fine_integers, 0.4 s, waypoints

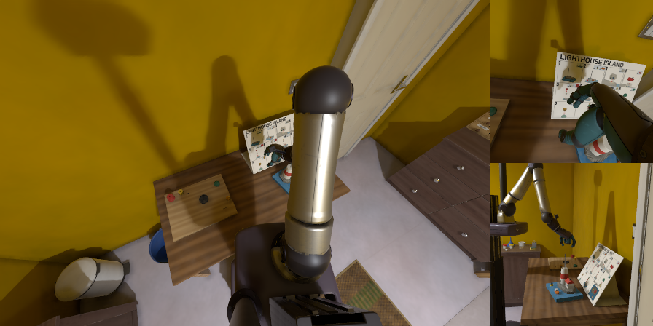R 501 9 1059, 0 37 -93, 100 0 0, 52, tips 15 13 124, 24 80 125, 6 81 125, -10 40 66, -22 39 59. Base. Camera 13 150 1752, 56 -3 -83, -5 -100 0
50138,941,105872,-20150,-20085,-3929,5197,1481,1348,12427,2389,8013,12523,576,8075,12534,-1011,4001,6574,-2152,3935,5912,0,0,0

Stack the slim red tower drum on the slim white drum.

47339,18003,102813,-19078,-21032,-3782,5248,1488,1356,12429,2394,8071,12524,573,8080,12530,-1030,3984,6519,-2104,3944,5883,-6,-1,0
